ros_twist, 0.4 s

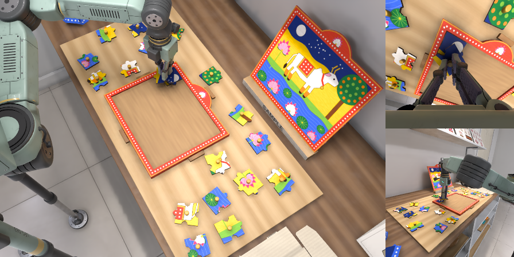R 663 121 899, 0 0 -100, 47 -88 0, 9. Base. Camera 406 -505 1764, 24 41 -88, 87 -50 0

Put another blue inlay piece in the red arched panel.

twist: {linear: {x: 0.048, y: -0.101, z: -0.023}, angular: {x: -0.01, y: 0.01, z: 1.05}}
gripper: {position: 0.000}
cmd_vel: {linear: {x: 0.000, y: 0.000}, angular: {z: 0.000}}
